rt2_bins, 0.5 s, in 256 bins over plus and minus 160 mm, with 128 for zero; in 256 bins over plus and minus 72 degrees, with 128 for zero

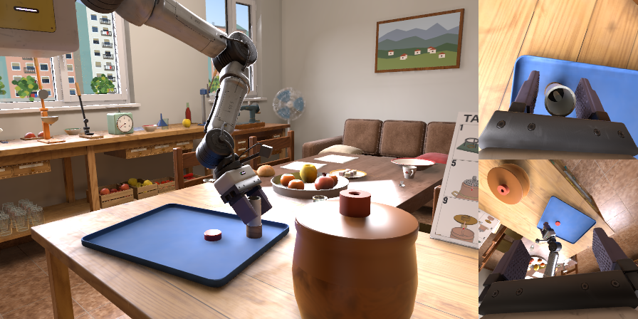R 445 60 534, -2 12 -99, -61 -79 -9, 94. L 326 402 62, 62 12 -77, 19 -98 0, 53. Camera 843 -169 324, -69 70 -18, 71 70 -3

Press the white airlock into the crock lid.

0 128 128 128 128 128 128 0 128 128 128 128 128 128 254
